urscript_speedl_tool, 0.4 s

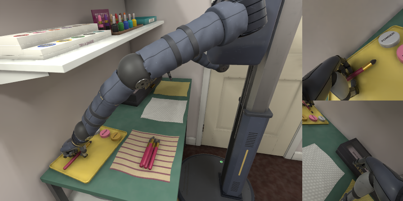R 47 408 982, 0 100 0, -100 0 9, 96, tips 15 -12 123, 21 106 124, 4 106 125, -13 107 122, -28 104 102. L -359 561 506, -3 100 1, 93 4 -37, 9, tips 17 -30 106, 18 -65 108, 6 -43 74, -10 -40 66, -21 -39 60. Base. Camera 1021, -3 50 87, 100 6 0

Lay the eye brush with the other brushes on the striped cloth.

speedl(in_tool([0.000, 0.000, 0.000, 0.00, 0.00, 0.00]), a=5) # right
rq_move(0) # right
set_thumb([0.000, 0.000, 0.000]) # right
set_index([0.000, 0.000, 0.000]) # right
set_middle([0.000, 0.000, 0.000]) # right
set_ring([0.000, 0.000, 0.000]) # right
set_little([0.000, 0.000, 0.000]) # right
speedl(in_tool([0.000, 0.000, 0.000, 0.00, 0.00, 0.00]), a=5) # left
rq_move(249) # left
set_thumb([0.000, -0.013, -0.002]) # left
set_index([0.001, 0.014, 0.000]) # left
set_middle([0.000, 0.000, 0.000]) # left
set_ring([0.000, 0.000, 0.000]) # left
set_little([0.000, 0.000, 0.000]) # left
set_base([0.000, 0.000, 0.000])
